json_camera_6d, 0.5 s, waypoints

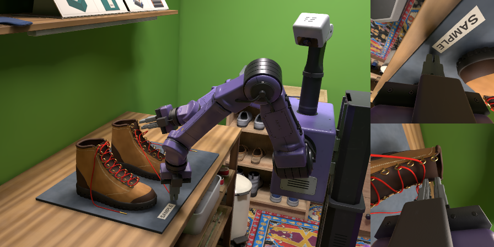R -153 1 1394, -89 17 42, -28 -94 -20, 12. L -38 236 1223, -7 82 57, -99 2 -16, 3. Base. Camera 671, 4 -94 -34
{"right": {"position": [-0.153, 0.001, 1.394], "rotation": [-0.363, 0.298, -0.883, -0.281, -0.938, -0.201], "gripper": 0.012}, "left": {"position": [-0.038, 0.236, 1.223], "rotation": [0.147, 0.569, -0.809, -0.987, 0.025, -0.162], "gripper": 0.003}, "base": [0.000, 0.000, 0.000]}

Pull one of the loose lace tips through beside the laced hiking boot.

{"right": {"position": [-0.153, 0.001, 1.394], "rotation": [-0.363, 0.298, -0.883, -0.281, -0.938, -0.201], "gripper": 0.012}, "left": {"position": [-0.053, 0.231, 1.235], "rotation": [0.282, 0.442, -0.851, -0.957, 0.072, -0.280], "gripper": 0.030}, "base": [0.000, 0.000, 0.000]}
